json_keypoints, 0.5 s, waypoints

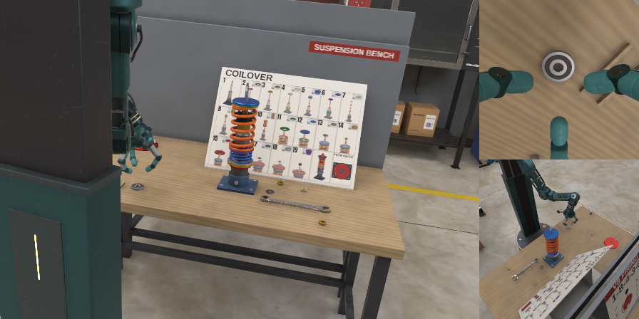R 464 153 67, 0 0 -100, -26 97 0, 52, tips 0 -35 140, 29 17 139, -30 17 139. Base. Camera -767 -550 692, 89 26 -37, 31 -95 9
{"arm": {"points": [464.6, 153.3, 186.7, 473.8, 118.7, 66.6, 455.0, 188.1, 66.7], "thumb": [0.0, -34.8, 140.5], "index": [29.2, 16.9, 139.2], "middle": [-29.7, 17.1, 139.2]}, "base": [0.0, 0.0, 0.000]}

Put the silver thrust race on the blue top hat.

{"arm": {"points": [463.4, 153.5, 121.3, 472.7, 118.7, 1.2, 453.7, 188.4, 1.3], "thumb": [0.0, -33.8, 139.5], "index": [29.3, 16.9, 139.5], "middle": [-29.6, 17.5, 139.3]}, "base": [0.1, 0.0, 0.000]}
